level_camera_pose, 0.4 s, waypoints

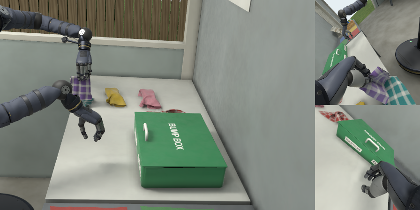R -202 714 1323, 0 100 0, 99 0 17, 21, tips 15 29 124, 21 65 125, 4 65 125, -13 66 122, -27 67 109. L -337 667 1844, 0 100 0, -9 0 100, 0, tips 15 -38 126, 20 -53 126, 4 -53 126, -13 -47 122, -27 -49 109. Base. Camera 832, 3 39 92, 100 -8 0
R450678581500600500599500517021t500500500i500500500m500500500r500500500l500500500 L416667711500600500491500600000t500500500i500500500m500500500r500500500l500500500 B500500500

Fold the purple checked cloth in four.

R449679580500600500599500517021 L413667726500600500487500599000t502477491i500512496m500507497r500499500l500499500
